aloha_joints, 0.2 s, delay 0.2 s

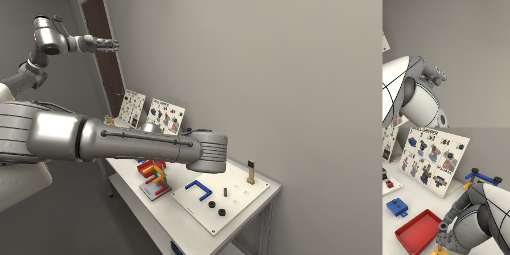R joints 54 51 -86 122 14 -49 109, 551 -25 183, -6 46 -88, 99 15 1, 1, tips 17 39 134, 19 64 136, 7 49 68, -11 47 60. L joints 72 66 -20 131 -133 85 -31, 582 133 694, 66 -75 -11, -74 -67 12, 104, tips 9 10 133, 25 -112 135, 7 -113 135, -11 -113 131. Torso joints 898. Base. Camera 8 -705 684, 72 55 -42, 57 -81 -9
[1.248, 1.144, -0.349, 2.281, -2.317, 1.486, -0.547, 1.00, 0.009, 0.010, 0.133, 0.025, -0.112, 0.135, 0.007, -0.113, 0.135, -0.011, -0.113, 0.131, 0.947, 0.887, -1.493, 2.138, 0.248, -0.863, 1.906, 0.01, 0.017, 0.039, 0.134, 0.019, 0.064, 0.136, 0.007, 0.049, 0.068, -0.011, 0.047, 0.060, 0.898, 0.000, 0.000, 0.000]

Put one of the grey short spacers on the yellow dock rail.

[1.249, 1.144, -0.349, 2.281, -2.317, 1.486, -0.547, 1.00, 0.009, 0.010, 0.133, 0.025, -0.112, 0.135, 0.006, -0.113, 0.135, -0.011, -0.113, 0.131, 0.931, 0.877, -1.492, 2.123, 0.233, -0.857, 1.905, 0.00, 0.025, 0.058, 0.127, 0.021, 0.044, 0.128, 0.007, 0.049, 0.068, -0.011, 0.047, 0.060, 0.898, 0.000, 0.000, 0.000]
